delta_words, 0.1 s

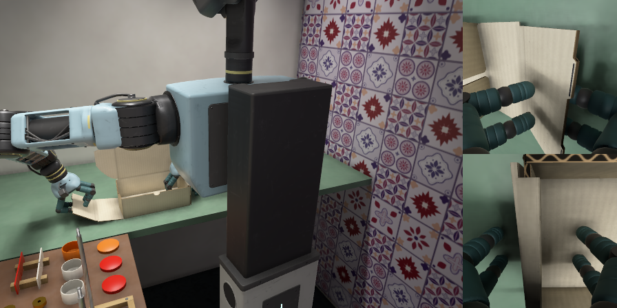R -170 591 1085, 0 100 0, -91 0 -41, 77, tips 19 -47 131, 19 47 131, -19 47 131, -19 -47 131. L -474 577 948, 38 91 17, -82 42 -38, 17, tips 19 21 109, 19 -12 109, -19 -12 109, -19 18 109. Base. Camera 607, 1 37 93, 100 -1 0

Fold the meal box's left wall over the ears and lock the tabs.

R right 1 down 11 tipaway 1 tipright 3 open 4t500500500i500504501m500501501r500500500 L right 1 up 3 away 2 tipleft 1 close 4t500500500i500505500m500505500r500500499
